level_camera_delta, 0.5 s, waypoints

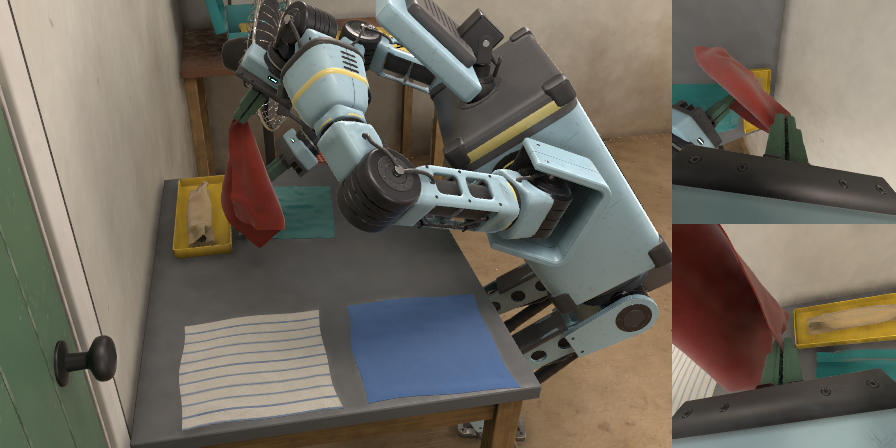R -169 626 1175, -79 55 -26, -29 4 96, 2. L -177 443 1089, -61 77 17, -79 -61 -6, 2. Base. Camera 1554, -1 53 85, 100 2 0

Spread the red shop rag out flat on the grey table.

R525464506507467490502 L538520467512506491501 B500500500
